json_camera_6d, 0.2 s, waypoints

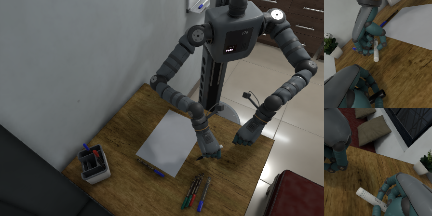R 214 194 930, 14 61 78, 40 69 -61, 2, tips 19 35 106, 20 58 108, 6 45 62, -10 43 56, -22 42 51. L 344 145 957, 2 60 80, 76 -52 38, 3, tips 18 -34 106, 19 -58 108, 6 -45 63, -10 -43 56, -22 -42 51. Camera 1656, -8 -61 -79
{"right": {"position": [0.214, 0.194, 0.930], "rotation": [0.905, -0.400, 0.145, 0.401, 0.687, -0.606], "gripper": 0.002, "thumb": [0.019, 0.035, 0.106], "index": [0.020, 0.058, 0.108], "middle": [0.006, 0.045, 0.062], "ring": [-0.010, 0.043, 0.056], "little": [-0.022, 0.042, 0.051]}, "left": {"position": [0.344, 0.145, 0.957], "rotation": [-0.645, -0.601, 0.473, 0.764, -0.524, 0.376], "gripper": 0.003, "thumb": [0.018, -0.034, 0.106], "index": [0.019, -0.058, 0.108], "middle": [0.006, -0.045, 0.063], "ring": [-0.010, -0.043, 0.056], "little": [-0.022, -0.042, 0.051]}}

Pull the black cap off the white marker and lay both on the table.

{"right": {"position": [0.212, 0.206, 0.946], "rotation": [0.908, -0.368, 0.201, 0.412, 0.697, -0.586], "gripper": 0.000, "thumb": [0.020, 0.047, 0.100], "index": [0.021, 0.044, 0.099], "middle": [0.006, 0.045, 0.063], "ring": [-0.010, 0.043, 0.056], "little": [-0.021, 0.041, 0.051]}, "left": {"position": [0.346, 0.151, 0.969], "rotation": [-0.629, -0.583, 0.514, 0.774, -0.534, 0.341], "gripper": 0.000, "thumb": [0.019, -0.045, 0.101], "index": [0.021, -0.043, 0.099], "middle": [0.006, -0.044, 0.063], "ring": [-0.010, -0.042, 0.056], "little": [-0.022, -0.042, 0.051]}}
